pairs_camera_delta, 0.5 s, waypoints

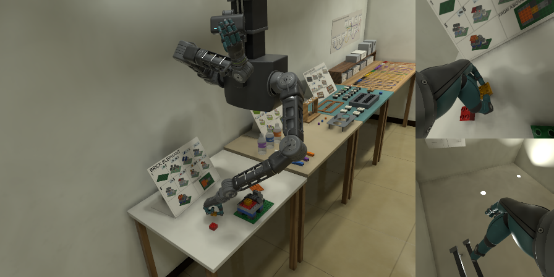R 53 -426 1207, -47 -86 -21, 8 19 -98, 96, tips 15 -12 123, 21 106 124, 4 106 125, -13 107 122. L 31 395 1637, 10 89 44, 92 8 -37, 17, tips 17 -22 107, 17 -64 109, 6 -44 68, -10 -40 60. Base. Camera 1862, -11 -89 -44

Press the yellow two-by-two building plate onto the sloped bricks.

R: position x=+0 y=+0 z=+0 thumb thumb_x=+0 thumb_y=+0 thumb_z=+0 | L: position x=+71 y=-71 z=-21 rotation rx=+1.0 ry=+7.0 rz=+3.5 grip=-15 thumb thumb_x=-1 thumb_y=-2 thumb_z=-2 index index_x=+1 index_y=+7 index_z=-3 middle middle_x=+0 middle_y=-1 middle_z=-4 ring ring_x=+0 ring_y=-1 ring_z=-3 | base forward=+0 left=+0 turn_left=+0.0
